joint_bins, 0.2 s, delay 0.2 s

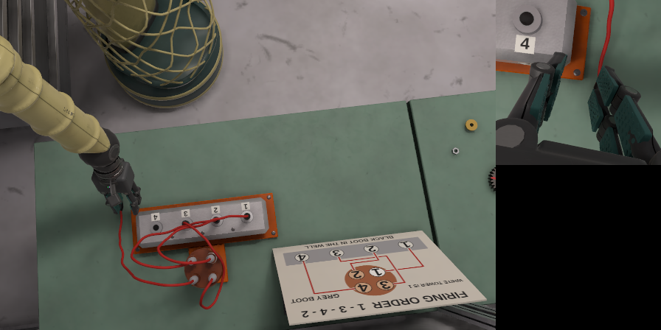R joints 151 38 -38 125 -148 -19 -20, 458 -700 99, 22 -38 -90, -90 -43 -4, 37. Torso joints 708. Camera 779 -642 1175, -8 16 -98, 89 45 0

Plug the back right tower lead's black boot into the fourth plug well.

126 128 118 120 153 160 80 87 128
